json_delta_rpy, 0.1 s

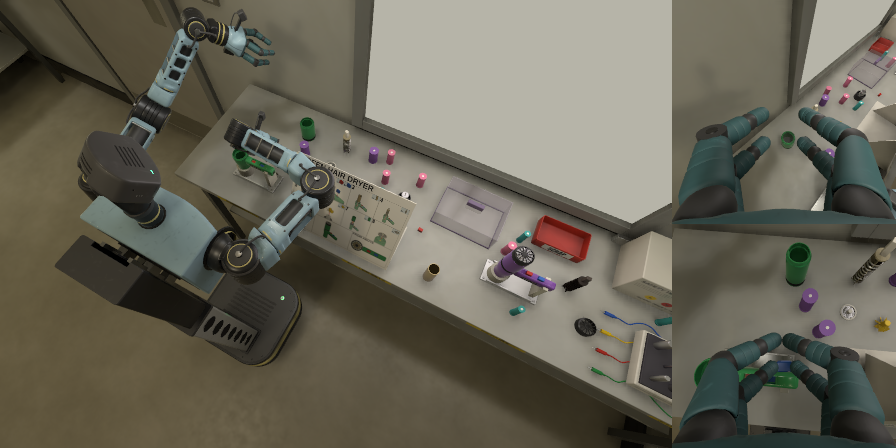R 507 20 998, 51 5 -86, 9 -100 0, 0, tips 19 -10 128, 19 6 125, -19 14 131, -19 -14 131. L 681 85 1229, 56 -56 -60, -71 -71 0, 30, tips 19 23 131, 19 -23 131, -19 -23 131, -19 23 131. Base. Camera -41 -573 1997, 35 21 -91, 47 -88 -2

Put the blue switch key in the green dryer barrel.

{"right": {"position": {"x": -0.8, "y": 4.4, "z": -5.6}, "rotation": {"roll": 0.1, "pitch": 0.0, "yaw": -1.4}, "index": {"index_x": 0.0, "index_y": -0.9, "index_z": 1.3}, "middle": {"middle_x": 0.0, "middle_y": -0.8, "middle_z": -1.2}, "ring": {"ring_x": 0.0, "ring_y": 0.7, "ring_z": -1.2}}}
